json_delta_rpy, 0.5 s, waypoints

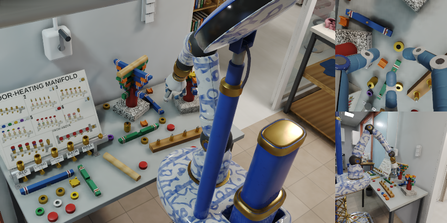R 477 -150 903, 34 -7 -94, -92 17 -34, 42, tips 0 -28 147, 25 14 147, -25 15 146. Base. Camera -528 791 1964, 56 -52 -64, -62 -78 9

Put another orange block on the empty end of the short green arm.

{"arm": {"position": {"x": 55.9, "y": 103.6, "z": -110.2}, "rotation": {"roll": -0.5, "pitch": -5.0, "yaw": 6.2}, "index": {"index_x": -0.3, "index_y": 0.1, "index_z": 0.0}, "middle": {"middle_x": 0.0, "middle_y": 0.1, "middle_z": -0.1}}}
